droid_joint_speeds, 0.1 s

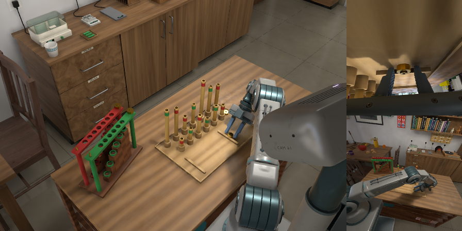R joints 61 73 5 56 16 89 -154, 405 -420 26, 0 69 -72, -100 0 0, 36. Torso joints 595. Base. Camera -96 516 1119, 49 -53 -69, -74 -68 0

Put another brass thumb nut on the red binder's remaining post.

[0.00, 0.00, 0.00, 0.00, 0.00, 0.00, 0.00, 0.67, 0.000, 0.000, 0.000, 0.00]
